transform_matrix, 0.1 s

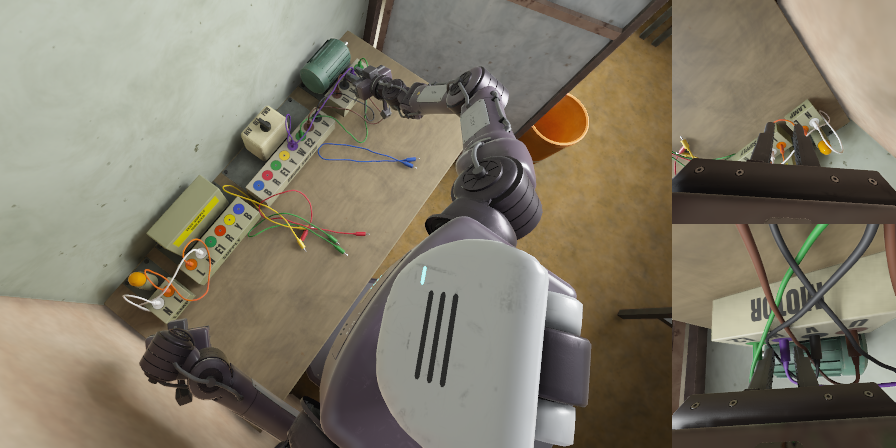R 538 -615 894, 82 -24 -52, 28 96 0, 24. L 386 248 1051, 21 0 -98, 68 71 15, 24. Base. Camera 173 60 1939, 11 -23 -97, -80 -59 5
right matrix: -0.495 0.284 0.821 0.538 0.146 0.959 -0.244 -0.615 -0.857 -0.001 -0.516 0.894; gripper: 0.024
left matrix: -0.699 0.685 0.207 0.386 0.701 0.714 0.005 0.248 -0.145 0.149 -0.978 1.051; gripper: 0.024
base: 0.000 0.000 0.000

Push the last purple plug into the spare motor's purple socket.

right matrix: -0.495 0.285 0.821 0.536 0.146 0.959 -0.244 -0.613 -0.857 -0.001 -0.516 0.893
left matrix: -0.699 0.685 0.207 0.387 0.700 0.714 0.004 0.248 -0.145 0.148 -0.978 1.050
